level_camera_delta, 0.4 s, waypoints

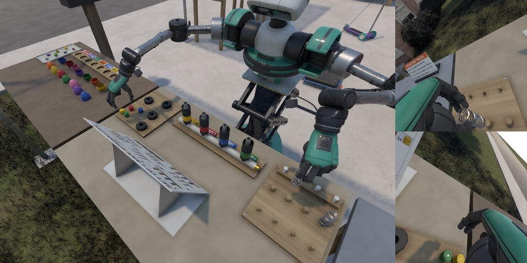R -380 593 752, -1 100 1, -82 0 -57, 68, tips 15 6 124, 24 88 126, 6 89 125, -10 40 66, -21 39 60. L 294 522 313, 0 100 0, 35 0 94, 21, tips 15 -28 125, 24 -63 126, 7 -64 125, -10 -41 60, -22 -40 54. Base. Camera 699, -3 73 68, 100 3 0

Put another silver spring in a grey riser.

R500500500500500500501t500500500i500500500m500501500r500500500l500500499 L397431614500536500485t501494498i500503499m500502499r500500500l500500500 B500500500
